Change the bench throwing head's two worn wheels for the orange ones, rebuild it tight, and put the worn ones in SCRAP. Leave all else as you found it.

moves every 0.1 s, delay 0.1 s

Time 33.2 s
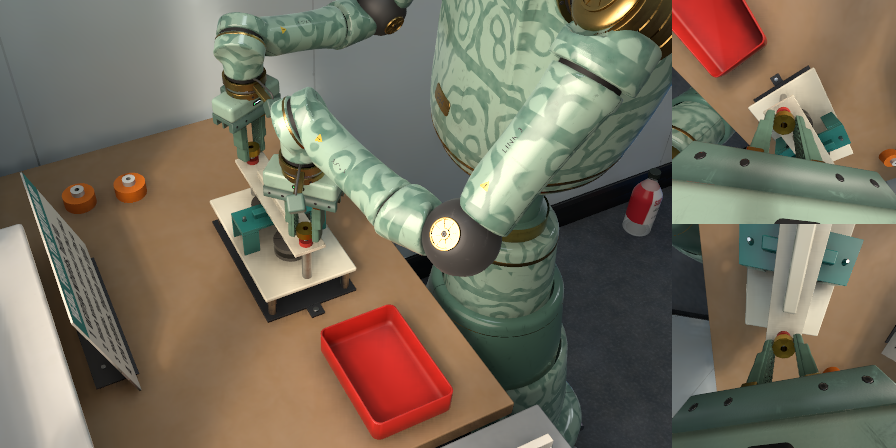C544 R466732533500600500435500424027e521689579 L490733483500600501405500532027e539679429

R503487516500527500500 L517489509499528500500
R505512528500546499500 L529516517499547500500
R507531534500555499500 L535534520499555500500
R507541533501554500500 L533540520500554500500
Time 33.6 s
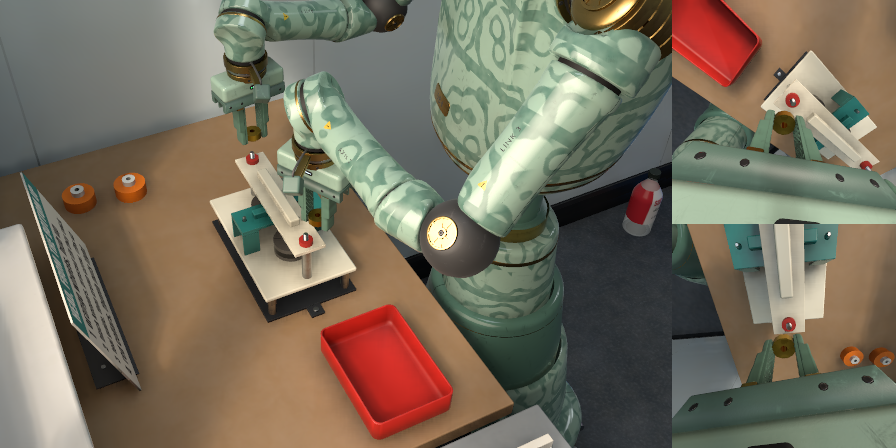C544 R466728539500600499412500452027e523690582 L497730487500600500424500565027e539679429

R506548531502550500500 L531544518500552500500
R506550528502544500500 L530545517500549501500
R505552525502540501500 L529547517500547501500
R505551521501535501500 L527546516500544500500
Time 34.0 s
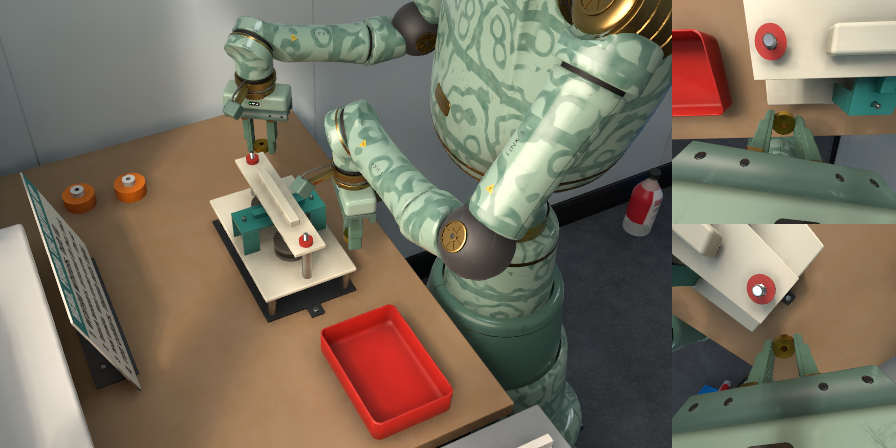C544 R468747552501600499403501522027e538695572 L510748495500600499489501599027e545684433

R504542512501522501500 L519539511501532500500
R502531505501510501500 L511530506501518500500
R501519501 L505519503500508500500
R501511500 L502511501
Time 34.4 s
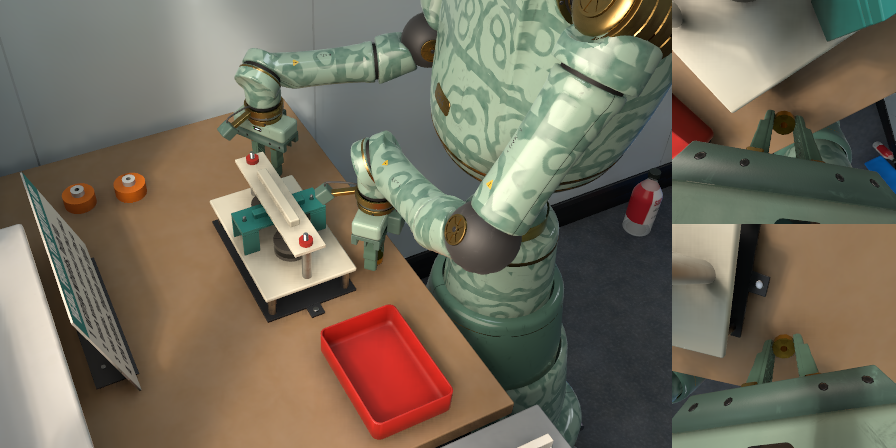C544 R470765558500600500416500554027e541695564 L519765500500600500535500594027e547687438

R500507500 L500507500
R500505500 L500505500
R500503500 L500503500
R500502500499500500517 L500502500501500500517
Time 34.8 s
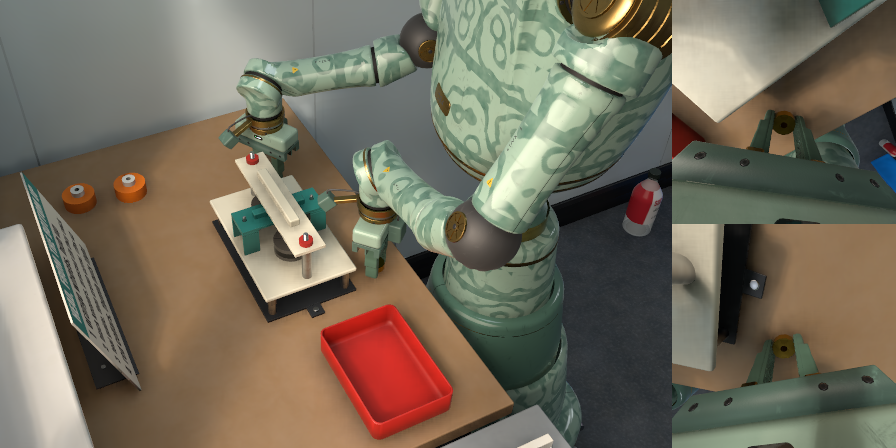C544 R470768558500600501416499555027e540695563 L519769500500600499538500593027e548688440

hold
hold
R499502500
L499501499500500500500
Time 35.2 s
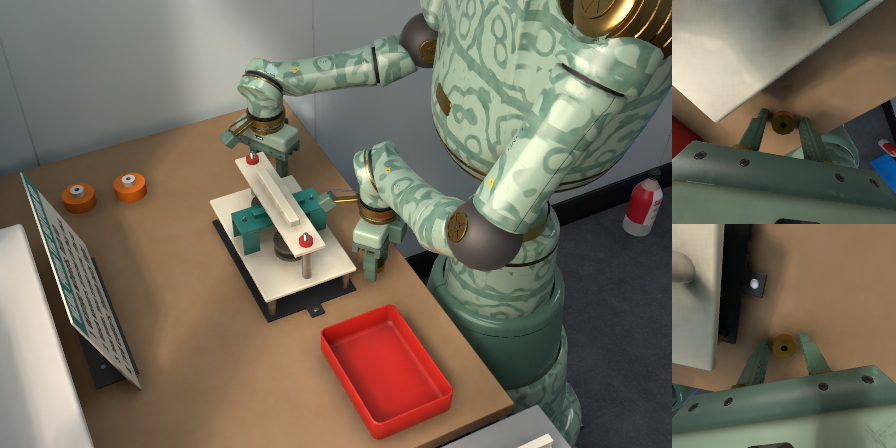C544 R470768558499600500416499555044e540695563 L519769500500600500538500593044e548688440

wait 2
R499484499 L499485499
R499465498500501499494 L498469498
R498451492500504500500 L493457496
R498450487500506500500 L489456493
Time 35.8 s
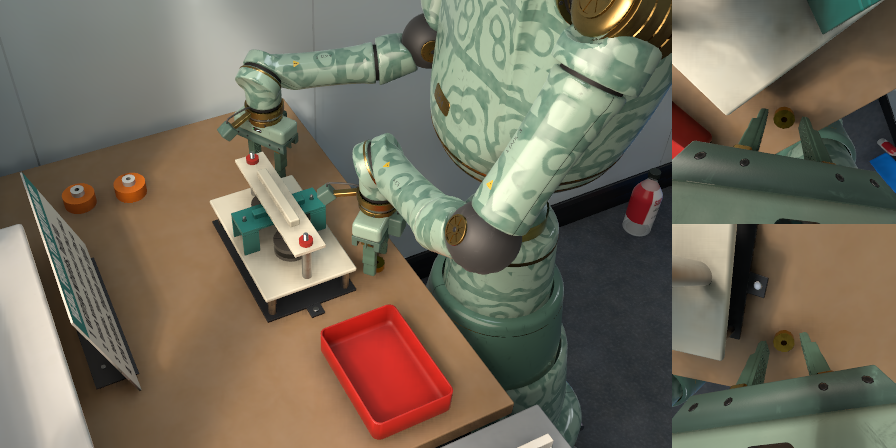C544 R470762558500600500417500555037e541695564 L519763500500600500538500593044e547687437

R498467489e495501510 L490470494
R499487495500502499500e494501518
R500494498e494501519 L497495499499500500494
R499477491500505500500e491499512 L490482495500501500500e489491493
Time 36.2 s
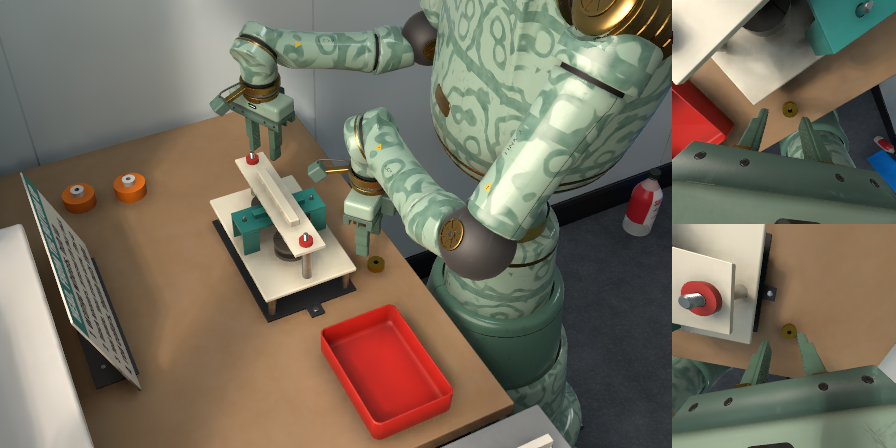C544 R469748554500600501420499560038e541696568 L515751498500600500538500593044e545684433

R497459481500510500500 L480466488500501500500
R494454470500514500500 L474459483
R493460462499518500500 L471459482500501500500
R494480460499519499500 L468464482
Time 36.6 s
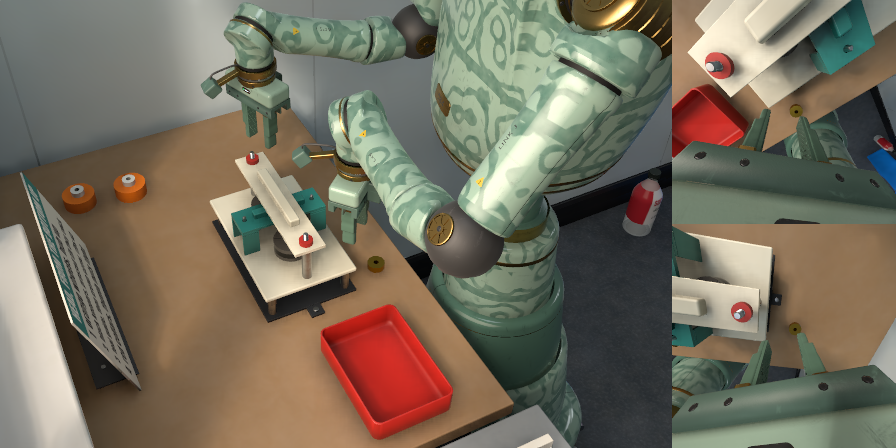C544 R468735547499600501428499570038e535695570 L508739494500600500539500592038e539679429

R495499464500517499500 L465472480499501500500
R497514477500510500500e500496478 L468492481499501499500
R499519492500504500500e503500494 L473511484500501500500
R500515500e503501502 L485520492500501500500
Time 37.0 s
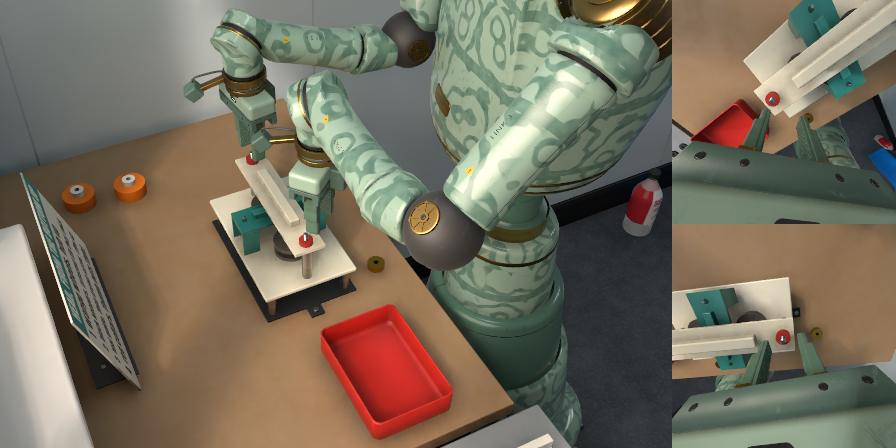C544 R466732533500600500446500584038e532692559 L494729486500600500540500592038e532671425

L495519498
R501500501 L500512500
hold
hold
